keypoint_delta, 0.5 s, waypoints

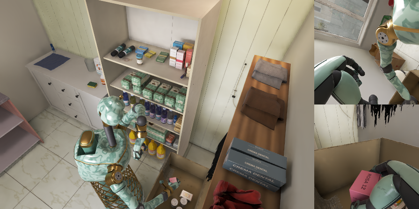R 128 1400 546, -10 70 70, 99 -2 16, 44, tips 12 11 104, 19 67 105, 3 68 106. L -76 935 508, 34 93 -17, 48 -2 87, 28, tips 12 -11 91, 13 -68 91, 5 -37 63. Camera 2098, 0 72 69, 100 -1 0

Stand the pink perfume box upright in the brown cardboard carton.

R499565500514500503486501498t502525495i500485498m500492498 L501500501501500504497500496t500500500i500500500m500500500
